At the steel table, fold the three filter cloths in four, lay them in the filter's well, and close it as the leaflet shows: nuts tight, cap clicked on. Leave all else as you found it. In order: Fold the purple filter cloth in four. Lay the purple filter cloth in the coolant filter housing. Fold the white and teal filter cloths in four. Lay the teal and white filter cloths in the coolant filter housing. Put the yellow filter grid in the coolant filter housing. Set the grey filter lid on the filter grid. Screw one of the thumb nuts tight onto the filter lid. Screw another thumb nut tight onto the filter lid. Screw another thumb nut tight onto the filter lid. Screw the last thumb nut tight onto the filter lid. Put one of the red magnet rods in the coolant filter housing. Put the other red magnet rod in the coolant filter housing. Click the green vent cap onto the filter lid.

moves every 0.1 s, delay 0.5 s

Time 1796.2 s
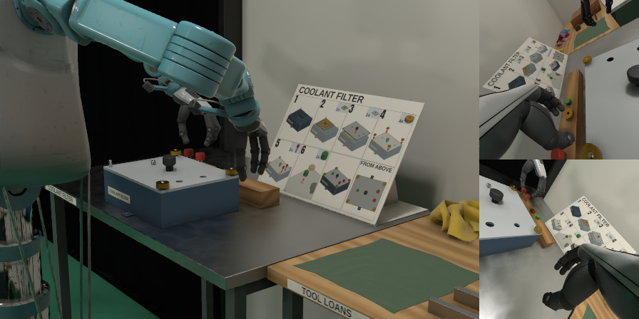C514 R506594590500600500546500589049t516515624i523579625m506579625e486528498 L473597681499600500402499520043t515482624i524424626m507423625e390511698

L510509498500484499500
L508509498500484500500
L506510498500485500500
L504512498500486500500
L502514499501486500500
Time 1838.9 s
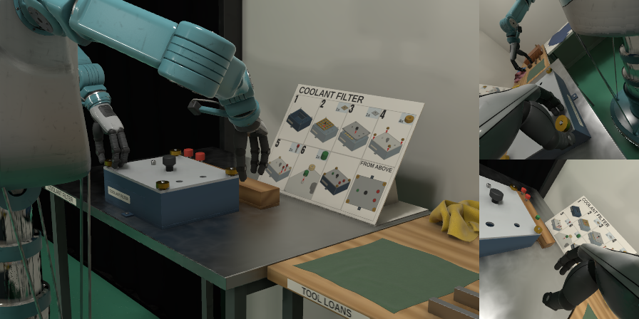C514 R506594590500600500546500589049t516515624i523579625m506579625e486528498 L420604652499600499423500564046t515484625i523422626m506422626e358517708

L501500500501467500500e506524489
L500501499500467500500
L500501499500467500500
L500501500501467500500e518528484
L501500499501467500500
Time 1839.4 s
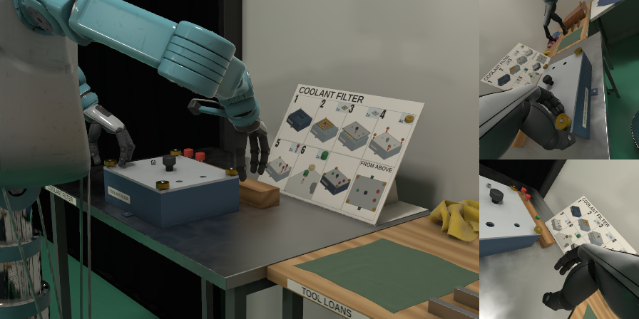C514 R506594590500600500546500589049t516515624i523579625m506579625e486528498 L420604652499600500401500514046t515484625i523422626m506422626e345534704

L501500499500467500500
L500501499500467501500e522526478
L499501499501473501500
L500500499501484501500
L500501500501492501500
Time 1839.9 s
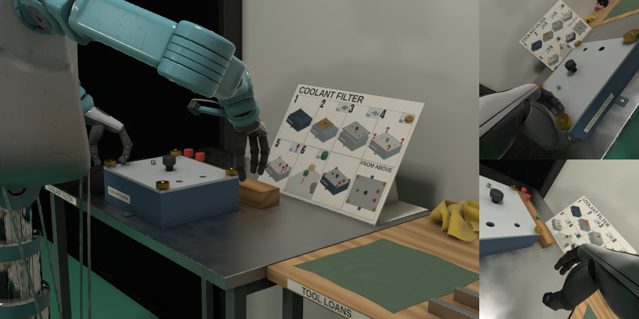C514 R506594590500600500546500589049t516515624i523579625m506579625e486528498 L420604653500600500414500449046t515484625i523422626m506422626e349548697

L500501500500494500500
L500500499500494500500
L500500499500494500500
L500500500500494500500
L501500500500494500500e507501497
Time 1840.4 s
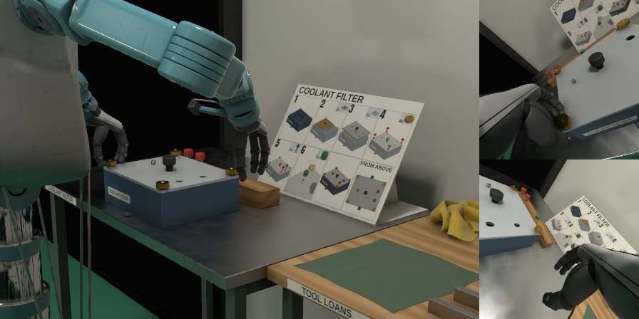C514 R506594590500600500546500589049t516515624i523579625m506579625e486528498 L420604652500600500445500417046t515484625i523422626m506422626e358559687

L506499491498496499500e528485509
L505500489497496499500e552459522
L498501503501491501500e557445524
L495501511502479503500e547457510
L497499507501470502500e541471496
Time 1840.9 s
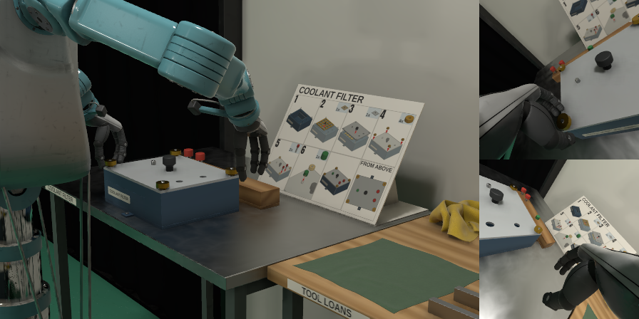C514 R506594590500600500546500589049t516515624i523579625m506579625e486528498 L420604652500600500455500411046t515484625i523422626m506422626e360562685

L499499502500467501500e536478491
L500499500500470501500e527484491
L500500500500482501500
hold
L499500500500499500500
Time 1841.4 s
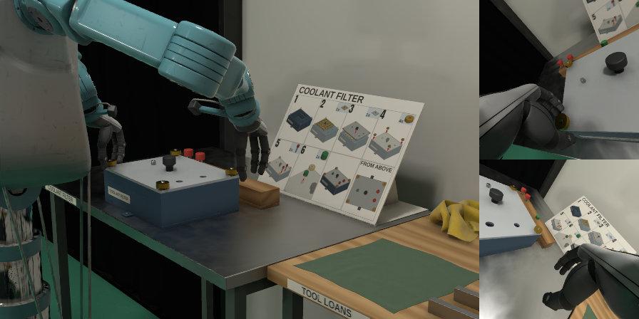C514 R506594590500600500546500589049t516515624i523579625m506579625e486528498 L420604652501600500477500403046t515484625i523422626m506422626e381545691

hold
hold
L502501499
L503501499500500501500t500496500i500503500m500503500
Lt500490500i500509500m500509500
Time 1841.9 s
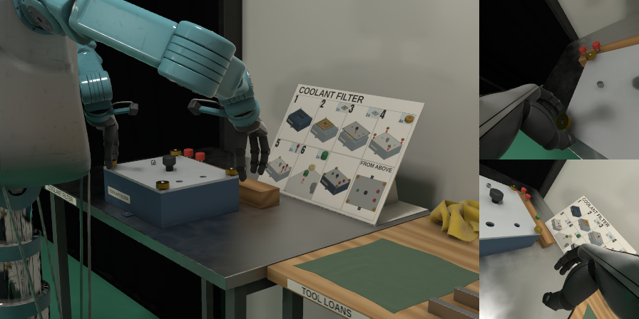C514 R506594590500600500546500589049t516515624i523579625m506579625e486528498 L420604653500600500511500401046t515484625i523422626m506422626e392539688

Lt500487500i500513500m500512500
L500500500t500492500i500509500
Lt500493499i500504499m500504499
Lt501485496i499506498m500507497
Lt502476492i499511496m500511495
Lt502476491i499511496m500512495
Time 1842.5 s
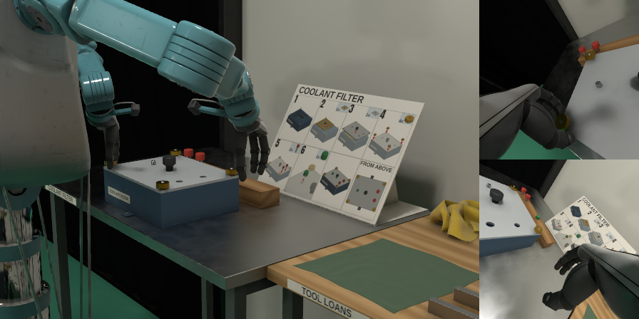C514 R506594590500600500546500589049t516515624i523579625m506579625e486528498 L421604652499600500511500401040t515480625i523425626m506425626e393539688

L500500500500501500500t501479493i499511497
L500500500500508500500t500484495i499508498m500510497e502492503
L500499500499515500500
L499499500499519500500
L499500500500519500500i499507498
L500500500500519500500
L500500500500519500500e500487507
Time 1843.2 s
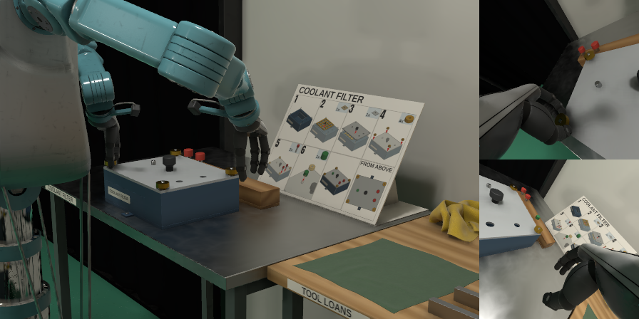C514 R506594590500600500546500589049t516515624i523579625m506579625e486528498 L421605652499600500510500401021t516470624i524435625m506433625e393539688

L499500500500519500500
L500499500500519500500
L500500500500519500500t500485496m499509497
L499500501500519500500e497485507
L499499501499519500500
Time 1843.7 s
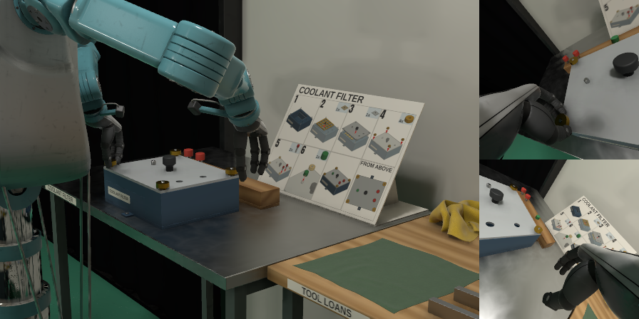C514 R506594590500600500546500589049t516515624i523579625m506579625e486527498 L421604652499600500479500402021t516471624i524435625m507433625e393533691

L500500500499519500500t500483495e484496511
L500500500500519500500t500481494i498507498m500509496e476505513
L499500500500519500500t499483495i499506499e473506513
L499500501500519500500t499484495m500508497e471504513
L499500501499518500500t499482494i499507498m500509496e470503512
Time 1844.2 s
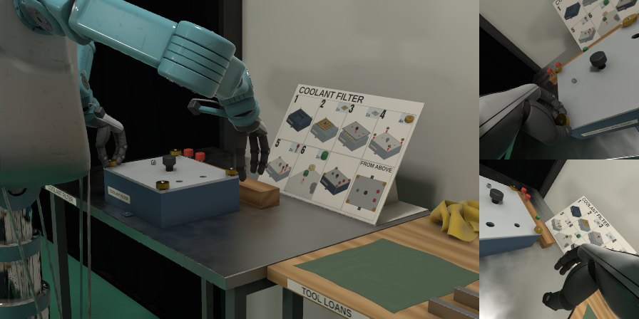C514 R506594590500600500546500589049t516515624i523579625m506579625e486528498 L421604652500600500446500416021t516471624i524436625m506434625e392527694

L500500501499518500500t500480493i498508497m500510496e470503511
L500500501500519499500t500479493e469503510
L500499501500519499500e472499508
L500499501500519500500m500511496e476496507
L500500501500519500500t500478493i499509498e478495506
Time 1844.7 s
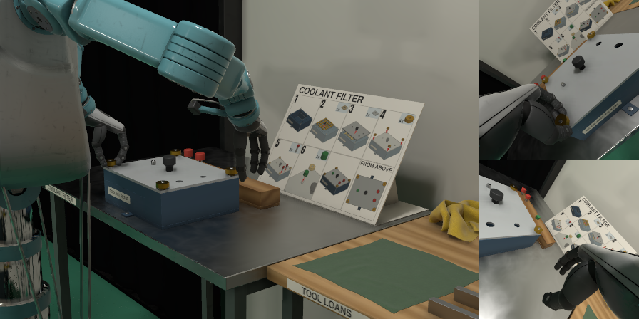C514 R506594590500600500546500589049t516515624i523579625m506579625e486527498 L421604652499600500422499437021t516471624i524436625m506434625e380527700

L500499501499519500500t499478492
L500499501499519500500e483492505
L501500501500519500500
L501500501500519500500t499480493i498508497e489492503
L501499501500519500500e489492503
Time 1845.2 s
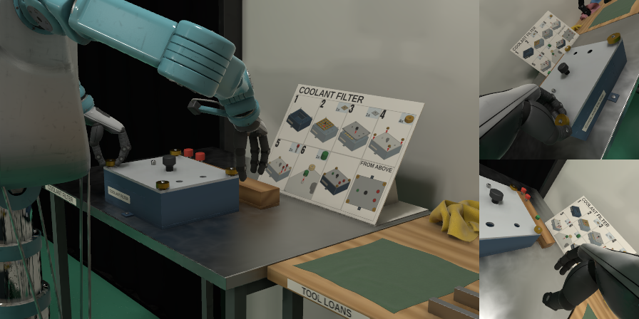C514 R506594590500600500546500589049t516515624i523579625m506579625e486527498 L420604652499600500405499468021t516471624i524436625m506434625e366527705

L501499501499518500500t499481494i498507498m500510496
L501499501499518500500i499507498e495492502
L501499501500519500500
L501499501500519500500e502489502
L501500501500519500500e505490501
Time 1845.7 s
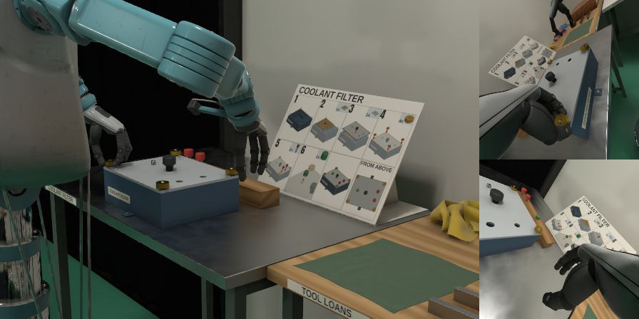C514 R506594590500600500546500589049t516515624i523579625m506579625e486528498 L420605652499600500400499503020t516471624i524436625m506433625e358523707

L501500501499519500500e509487501
L502499500499519500500e516483500
L502499500500519500500
L502499500500519500500
L501500500500518501500e538469492
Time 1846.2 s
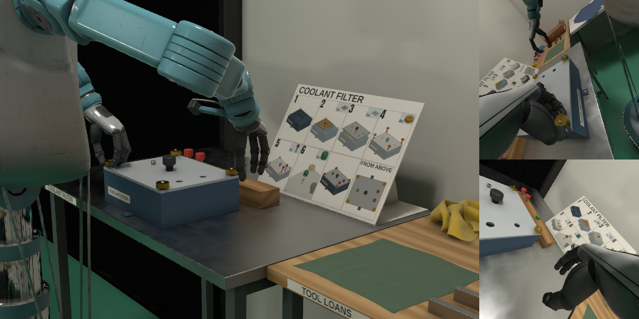C514 R506594590500600500546500589049t516515624i523579625m506579625e486528498 L420605652499600500409499540021t516471624i524436625m506433625e356518708

L502499500500514501500e528480492
Re500500501 L502499501500510501500e514491496
L502499500500508500500e505500498
L502500500500508500500
L502499500499507500500
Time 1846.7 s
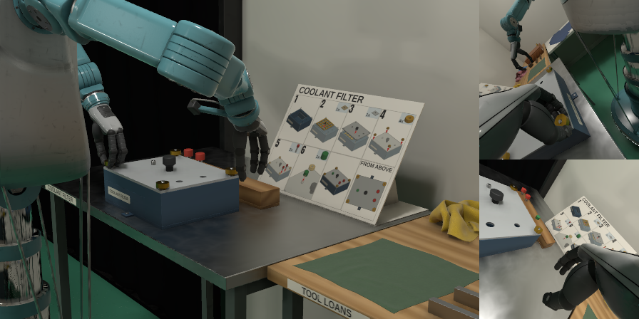C514 R506594590500600500546500589049t516515624i523579625m506579625e486527498 L420605652500600500426500567021t515471624i524436625m506434625e366508708

hold
L502499500500501500500
hold
hold
L503499499500507500500
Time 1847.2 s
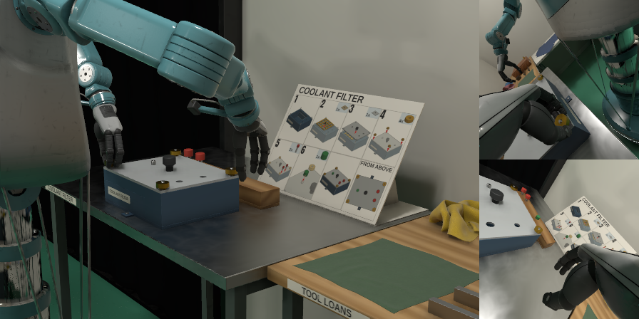C514 R506594590500600500546500589049t516515624i523579625m506579625e486528498 L420605652500600500444499583021t515471624i524436625m506434625e372505706

L503499499500515500500e487525502
L502499500499519500500
L502499500499519500500
L502499499500519500500
L502499499500519500500
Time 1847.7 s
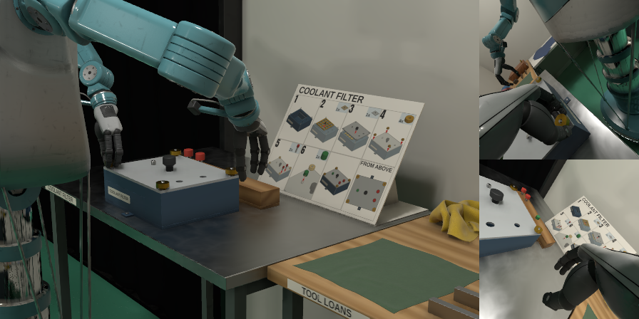C514 R506594590500600500546500589049t516515624i523579625m506579625e486528498 L420605652500600500447500585021t515471624i524436625m506434625e369507707

L502499499499519500500
L502499499499519500500
L503499499500519501500
L503499499500519501500
L502499499500519500500
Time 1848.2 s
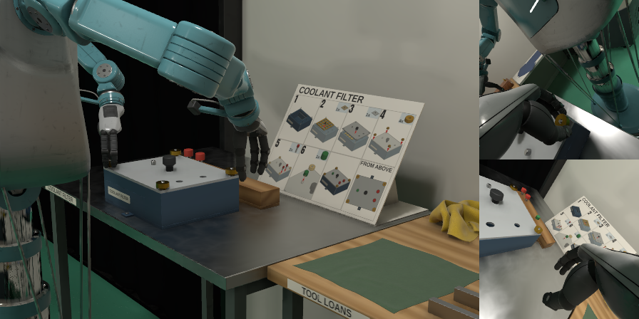C514 R506594590500600500546500589049t516515624i523579625m506579625e486528498 L420605653500600500477500597021t516471624i524437625m506434625e367516707

L502499498500519500500e518500493
L502499498500519500500
L502499498499519500500
L502499498499519500500
L502499498500519501500
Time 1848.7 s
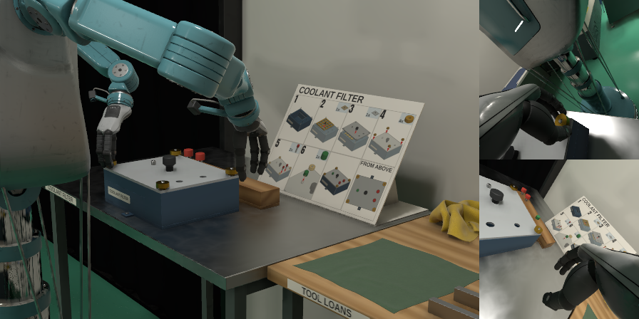C514 R506594590500600500546500589049t516515624i523579625m506579625e486528498 L420605653499600500512500599021t516471624i524436625m506434625e374520705

L502499498500519501500e519498491
L502499498500519500500
L502499497500519500500
L502499497500519500500
L501499497500519500500
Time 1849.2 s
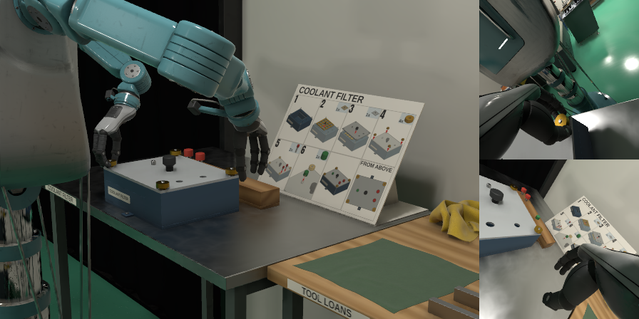C514 R506594590500600500546500589049t516515624i523579625m506579625e486528498 L420605653500600500542500591021t516471624i524436625m506434625e381520701

L501499497500520501500
L501499497500520501500e517497489
L501499497500519500500
L501499497500519500500
L501499497500519501500
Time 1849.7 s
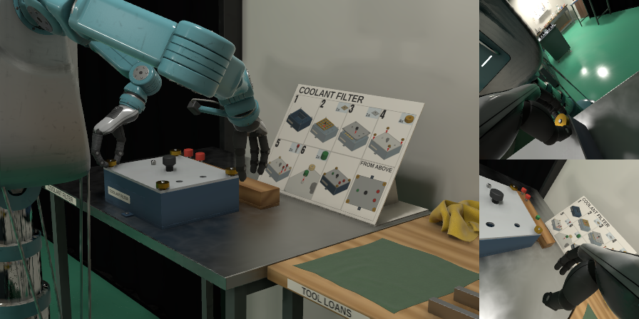C514 R506594590500600500546500589049t516515624i523579625m506579625e486528498 L420605653500600500571500571021t516471624i524436625m506434625e389520697

L501499497500519501500
L500499497499519500500
L500499497499519500500e512495490
L500499497500519501500
L500499497500519501500e506506493
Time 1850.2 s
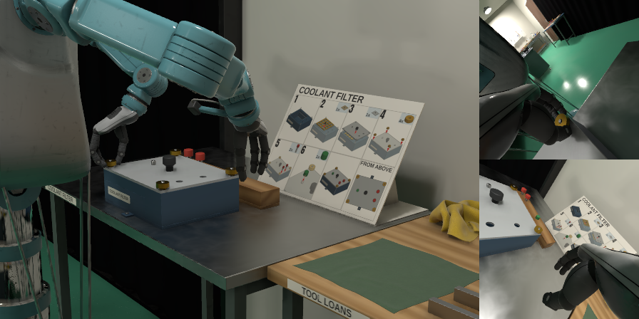C514 R506594590500600500546500589049t516515624i523579625m506579625e486528498 L420605653500600500591500541021t516471624i524436625m506434625e396520693

L500499497500519500500e500514497
L499499497500519500500e500513497
L499499497500520500500
L499499497500520500500
L499499497500519501500
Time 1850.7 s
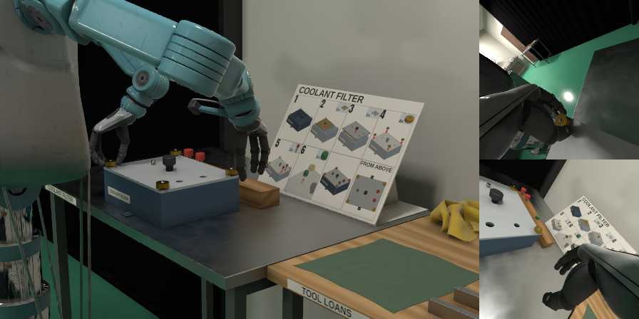C514 R506594590500600500546500589049t516515624i523579625m506579625e486527498 L421605653500600500600500504021t516471624i524436625m506434625e402518688

L499499497500519501500t498480493
L499499497500518500500
L499499497500511500500
hold
hold
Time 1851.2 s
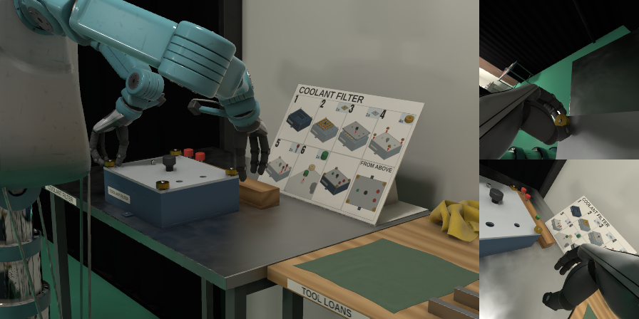C514 R506594590500600500546500589049t516515624i523579625m506579625e486528498 L421605653500600500596500472021t516471624i524436625m506434625e403522686

Lt498485495i499506498m500508497
Lt499495499i499502500m500503500
L498499498t500501500i500499500m500499500
Lt500501500i500499500m500499500
Lt500501500i500498500m500498500
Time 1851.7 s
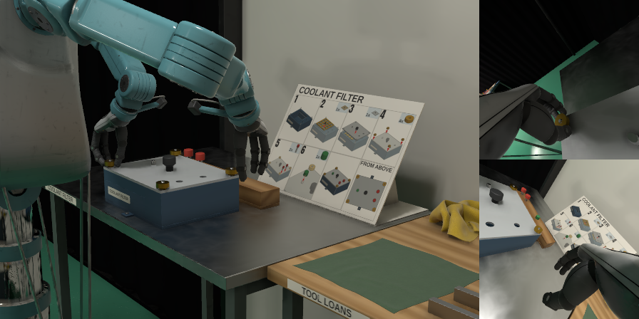C514 R507594590500600500546500589049t516515624i523579625m506579625e486528498 L421605653500600500585500447021t516471624i524436625m506433625e405521685

Lt500502500i500498500m500498500
Lt499506500i500494500m500494500
Lt499512500i500488500m500491500
Lt499510500i499490500m500493500
Lt500506500i499494500
Lt500501500i500499500
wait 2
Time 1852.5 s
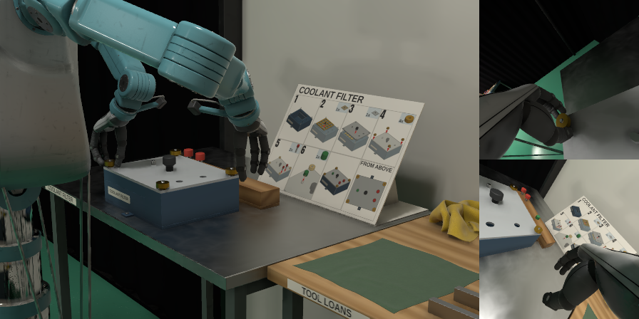C514 R506594590500600500546500589049t516515624i523579625m506579625e486528498 L421604652500600500585500447029t516475624i524432625m506429626e405521685

Le505492496
Le509485493
Le509484493
hold
L499499500500498500500e497504503
L499499500500487500500e488516510
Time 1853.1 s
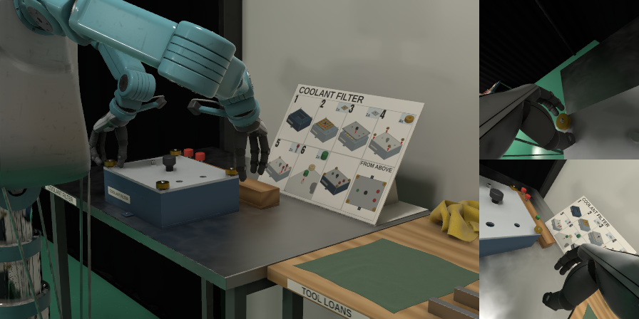C514 R506594590500600500546500589049t516515624i523579625m506579625e486528498 L421604652500600500585500448046t515484625i524422625m506423626e405521685

L499500500500474500500
L500500500500468500500
L500500500500467500500
L500500500500467500500
L500500501500467500500
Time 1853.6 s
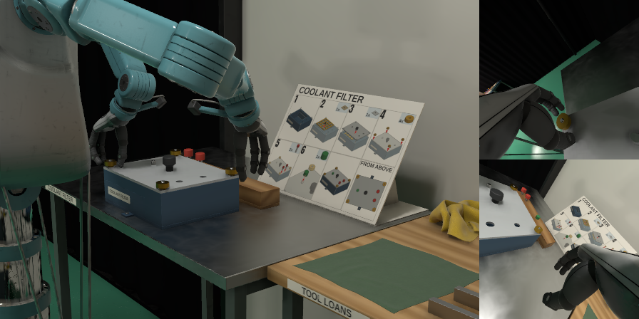C514 R506594590500600500546500589049t516515624i523579625m506579625e486528498 L421604652500600500587500450046t515484625i524422625m506423626e407517683

L500500500500467500500
L500500500500467500500e483503513
L500501500500467500500
L500500500500467500500
L500500500499467500500e477501514
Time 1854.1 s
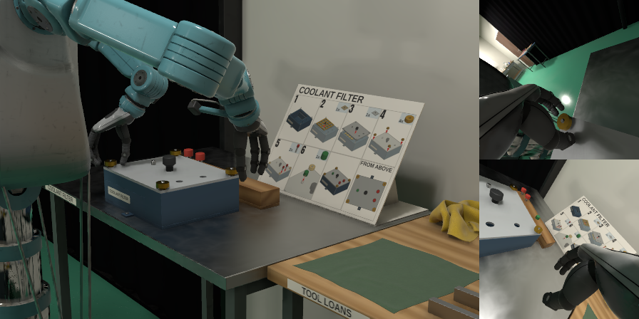C514 R506594590500600500546500589049t516515624i523579625m506579625e486527498 L420604652500600500600500501046t515484625i524422625m506423626e400523689

L500500500499468500500
L500500500500468500500
L500500500500467500500
L500500500500467500500e472498512
L500500500500467500500
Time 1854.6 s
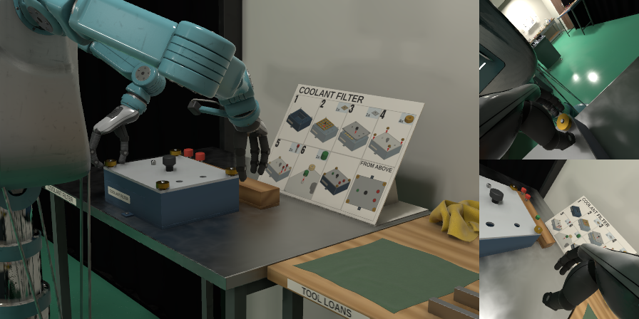C514 R506594590500600500546500589049t516515624i523579625m506579625e486528498 L420604652499600500577500564046t515484625i524422625m506423626e390525696

L500500500500467500500
L499500501500467500500
L499499500500467500500e474494508
L500500500500467499500
L500500500500467499500
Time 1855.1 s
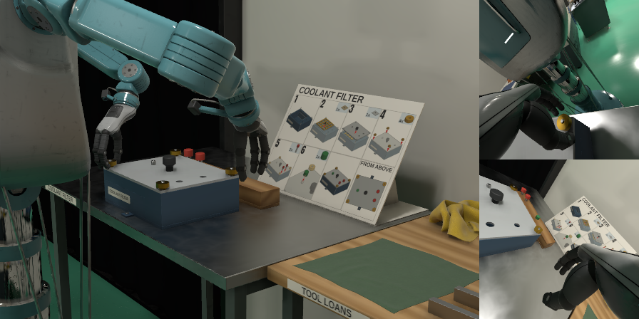C514 R506594590500600500546500589049t516515624i523579625m506579625e486527498 L421604652499600500527500596046t515484625i524422625m506423626e376525702

L499500500500467500500
L499500500500467500500
L500500499499467500500
L500500499499467500500
L500500500500467500500
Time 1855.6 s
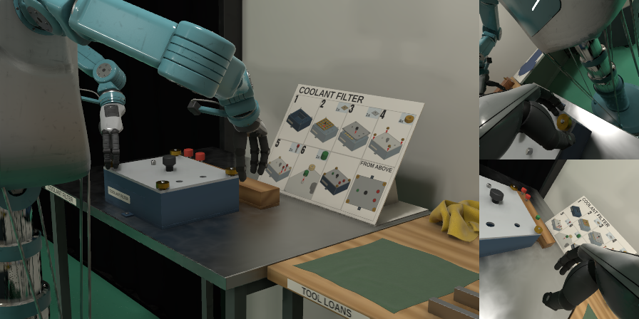C514 R506594590500600500546500589049t516515624i523579625m506579625e486528498 L421604652500600501466499594046t515484625i524422625m506423626e362523707

L500500501501467500500
L500500501501466500500
L501500501500466500500
L501500501500466499500
L501500500501466499500e503524489
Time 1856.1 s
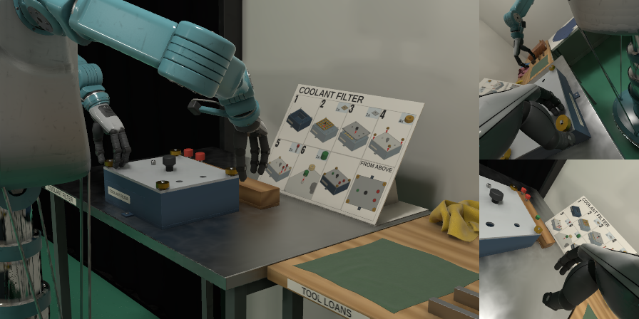C514 R506594590500600500546500589049t516515624i523579625m506579625e486528498 L420604652499600500419500558046t515484625i524422625m506423626e351525707

L500500500501467500500
L500500500501467500500
L500501500500467500500
L500501500500467500500
L500501500501467501500e522527479
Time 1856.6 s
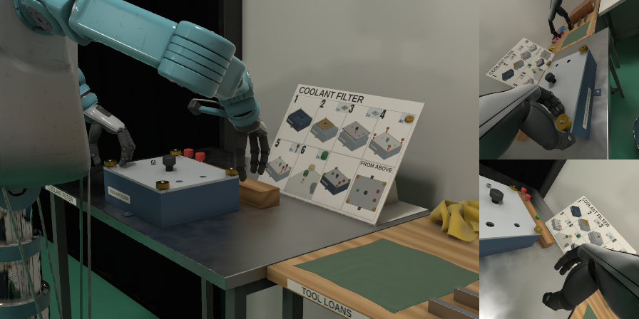C514 R506594590500600500546500589049t516515624i523579625m506579625e486528498 L420604652499600499400499500046t515484625i524422625m506423626e343539701

L500501499501467501500
L501500499501468501500
L500500499501475501500
L500501499501483501500e514509488
L501501497500488500500e522495502
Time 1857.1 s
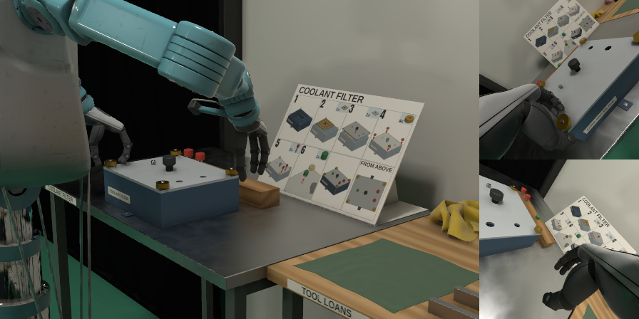C514 R506594590500600500546500589049t516515624i523579625m506579625e486528498 L420604652500600499415500448046t515484625i524422625m506423626e348553693

L502500497499489500500e542472519
L501500500500488501500e557454526
L499500503500482502500e561448517
L498500503500474502500e557455503
L499499502501468501500e547468494
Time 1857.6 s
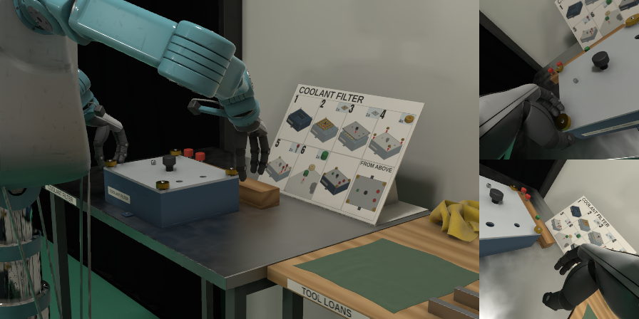C514 R506594590500600500546500589049t516515624i523579625m506579625e486527498 L420604652500600500452500412046t515484625i524422625m506423626e358563683

L500500501501466501500e534480490
L500500500500475501500e519489492
L500500499499489501500
hold
hold
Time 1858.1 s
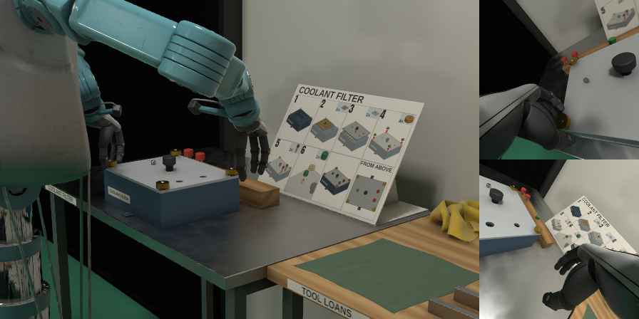C514 R506594590500600500546500589049t516515624i523579625m506579625e486527498 L420604652500600500485500401046t515484625i524422625m506423626e384543691

hold
L501500500500499500500
L501501500t500497500i500503500m500503500
L501501500t500491500i500509500m500509500
Lt500488500i500512500m500512500
Lt500488500i500512500m500512500
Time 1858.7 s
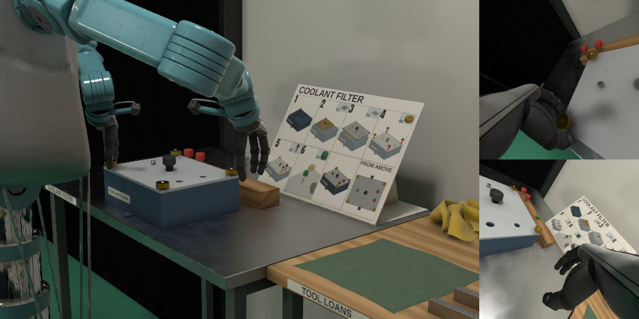C514 R506594590500600500546500589049t516515624i523579625m506579625e486527498 L421604652500600500514500401046t515484625i524422625m506423626e393538688

Lt500496499i499502499m500502499
Lt501487496i499505498m500506497
Lt502475491i498510496m500511494
Lt503470489i498514496m500515494
L500499500500501500500t503472489
